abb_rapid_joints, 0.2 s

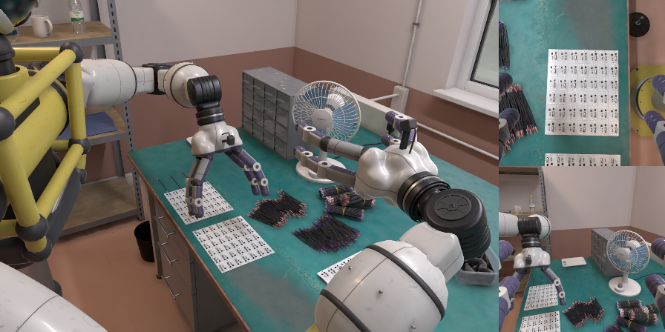R joints 61 20 -33 74 127 -77 30, 780 -16 469, -21 98 0, 98 21 0, 197, tips 29 -111 235, 29 111 235, -29 112 235, -29 -112 235. L joints 64 60 -63 135 -99 76 -84, 524 224 152, 19 -40 -90, -91 -42 0, 197, tips 29 112 234, 29 -111 235, -29 -111 235, -29 111 234. Torso joints 603. Camera 468 -819 854, 10 87 -49, 99 -10 1
T_ROB_R: MoveAbsJ [60.7,20.0,-32.5,73.7,127.4,-77.2,30.1], vmax, fine, tool0;
T_ROB_R: g_MoveTo 196.9;
T_ROB_R: Set_thumb [29.4,-111.2,234.5];
T_ROB_R: Set_index [29.5,111.4,234.8];
T_ROB_R: Set_middle [-29.5,111.7,234.7];
T_ROB_R: Set_ring [-29.5,-111.9,234.7];
T_ROB_L: MoveAbsJ [63.8,60.4,-62.7,135.4,-98.9,76.1,-84.2], vmax, fine, tool0;
T_ROB_L: g_MoveTo 197.3;
T_ROB_L: Set_thumb [29.5,111.9,234.4];
T_ROB_L: Set_index [29.5,-111.1,234.8];
T_ROB_L: Set_middle [-29.5,-110.9,235.2];
T_ROB_L: Set_ring [-29.5,111.3,234.5];
Set_torso [603.1];

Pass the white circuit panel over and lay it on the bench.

Stop;
